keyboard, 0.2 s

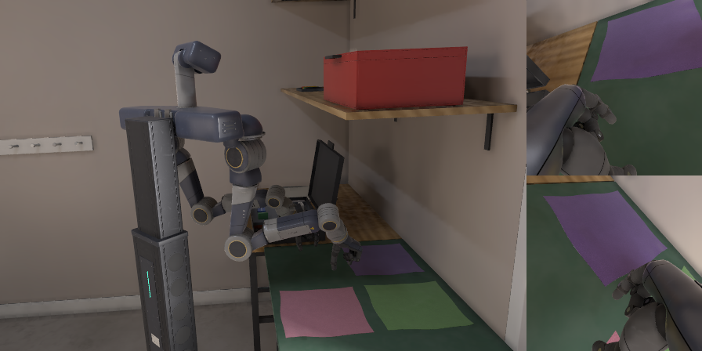R 246 647 1277, -12 99 11, 84 4 53, 37, tips 15 11 124, 15 82 125, 6 43 74, -10 40 66, -21 39 59. L 146 647 1440, 7 99 -15, -85 -2 -53, 37, tips 15 -11 124, 15 -82 125, 6 -44 74, -10 -41 66, -21 -40 59. Base. Camera 721, -1 25 97, 100 4 0

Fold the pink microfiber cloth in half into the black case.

R> x1 L> s1 x1 B 0 0 -4.3
